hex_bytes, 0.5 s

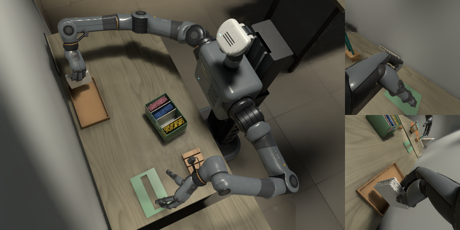R -378 1184 716, -30 94 -14, 53 4 -85, 16, tips 16 29 124, 25 63 125, 6 62 125, -13 56 121. L 35 1117 188, -70 67 26, 27 -9 96, 96, tips 17 13 122, 29 -106 123, 6 -107 125, -18 -107 121. Base. Camera 2158, 5 91 40, 100 -6 0

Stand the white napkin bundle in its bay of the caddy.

9C8BA75277F77F779AFC47F97F07FE800800800800800800800800800800800800800800800000800800800800800800800800800800800800800800800
